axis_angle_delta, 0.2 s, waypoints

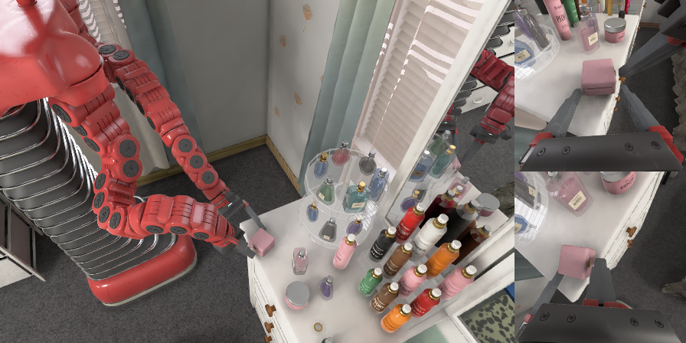R 371 -597 795, 44 -20 -87, -85 -39 -34, 0. L 407 -545 782, 29 -77 -56, -93 -36 0, 75. Camera 194 -988 1726, 29 55 -78, 88 -47 -1

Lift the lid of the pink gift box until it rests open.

right position: 0.1 0.0 -0.1
left position: 0.0 -0.1 0.0; rotation: -0.44 -0.90 0.01 0.4; gripper: 5.5
